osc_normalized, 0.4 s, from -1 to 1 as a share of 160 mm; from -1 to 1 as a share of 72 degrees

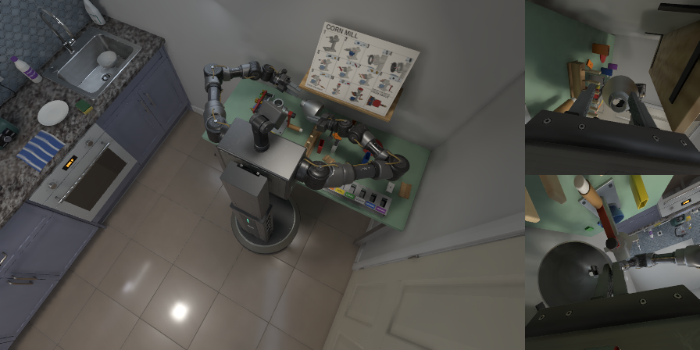R 433 -80 219, 10 95 -30, -97 16 17, 5. L 565 58 211, -3 -97 -25, -9 -25 96, 59. Base. Camera -422 -311 1489, 32 22 -92, 47 -88 -5

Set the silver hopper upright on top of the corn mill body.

[-0.297, -0.034, 0.185, -0.163, -0.081, 0.141, 1.00, -0.002, 0.007, 0.002, 0.000, 0.000, 0.000, -0.07, 0.000, 0.000, 0.000]
